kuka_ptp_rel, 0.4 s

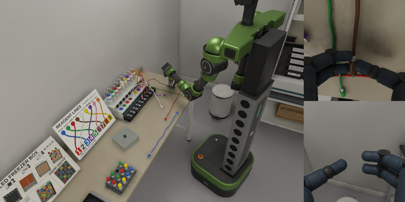R joints 76 -16 106 83 -58 3, 328 -639 930, 53 -84 -6, -84 -54 8, 22, tips 0 -20 130, 12 19 131, -12 19 131. L joints -14 21 81 33 -93 120, 557 46 824, -14 10 -98, 15 -98 -12, 3, tips 0 9 124, 12 -11 130, -12 -12 131. Torso joints 616. Base. Camera -507 1256 2121, 56 -49 -67, -71 -70 -7

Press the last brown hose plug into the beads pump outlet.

R: GRIP(22.4)
L: PTP_REL {A1 -0.04, A2 0.13, A3 1.07, A4 0.04, A5 -0.99, A6 0.69}
L: GRIP(0.0)
